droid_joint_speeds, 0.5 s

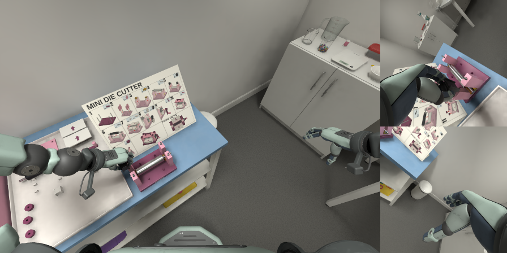R joints 139 105 58 119 71 1 -94, 389 -412 240, 2 -1 -100, 94 34 1, 81, tips 13 -10 103, 18 89 104, 4 90 105, -10 90 102. L joints 139 43 -9 135 -14 11 -101, 371 230 159, 12 8 -99, -54 84 0, 20, tips 12 -22 104, 18 -55 105, 3 -56 105, -10 -49 102. Torso joints 840. Base. Head 0 55. Camera 125 -2 743, 58 0 -82, -1 -100 0

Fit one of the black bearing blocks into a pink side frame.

[0.00, 0.00, 0.01, 0.00, 0.01, 0.00, 0.00, 0.00, 0.000, 0.000, 0.000, 0.000, 0.000, 0.000, 0.000, 0.000, 0.000, 0.000, 0.000, 0.000, -0.11, -0.01, 0.09, 0.00, -0.01, 0.11, 0.01, 0.93, 0.000, 0.000, 0.000, 0.000, 0.000, 0.000, 0.000, 0.000, 0.000, 0.000, 0.000, 0.000, -0.002, 0.000, 0.000, 0.000, 0.00, 0.00]
